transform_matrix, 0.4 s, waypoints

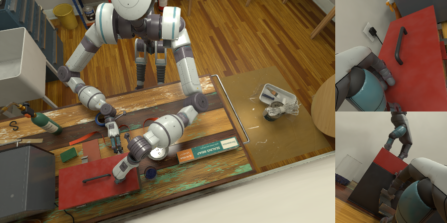R 748 -86 63, 70 25 -67, 63 23 74, 52, tips 22 22 153, 30 94 155, 6 94 154. L 904 15 198, 0 -1 -100, -77 64 0, 39, tips 21 -28 153, 30 -88 154, 6 -88 155. Base. Camera 1024 243 1192, -44 -4 -90, -9 100 0
right matrix: -0.335 0.630 0.700 0.748 0.942 0.227 0.247 -0.086 -0.003 0.743 -0.670 0.063; gripper: 0.052; thumb: 0.022 0.022 0.153; index: 0.030 0.094 0.155; middle: 0.006 0.094 0.154
left matrix: -0.641 -0.767 -0.003 0.904 -0.767 0.641 -0.005 0.015 0.006 -0.001 -1.000 0.198; gripper: 0.039; thumb: 0.021 -0.028 0.153; index: 0.030 -0.088 0.154; middle: 0.006 -0.088 0.155
base: 0.000 0.000 0.000

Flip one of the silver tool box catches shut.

right matrix: -0.335 0.629 0.701 0.763 0.942 0.227 0.247 -0.081 -0.004 0.744 -0.669 0.071; gripper: 0.051; thumb: 0.022 0.022 0.154
left matrix: -0.641 -0.767 -0.003 0.904 -0.767 0.641 -0.005 0.015 0.006 -0.001 -1.000 0.191; gripper: 0.040
base: -0.001 0.000 0.000
